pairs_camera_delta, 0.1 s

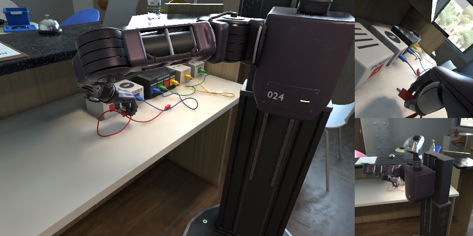R -181 -20 905, 5 75 65, 61 -54 58, 7, tips 13 30 105, 18 51 106, 3 48 105, -11 46 102, -23 46 92. Base. Camera 1257, 4 -86 -51

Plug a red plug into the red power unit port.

position x=-7 y=-2 z=+10 rotation rx=+0.8 ry=-0.3 rz=+0.7 grip=-7 thumb thumb_x=+1 thumb_y=+15 thumb_z=-5 index index_x=-1 index_y=-9 index_z=-3 middle middle_x=+1 middle_y=-4 middle_z=-2 ring ring_x=+0 ring_y=-2 ring_z=-1 little little_x=+0 little_y=+0 little_z=+0 | base forward=+0 left=+0 turn_left=+0.0
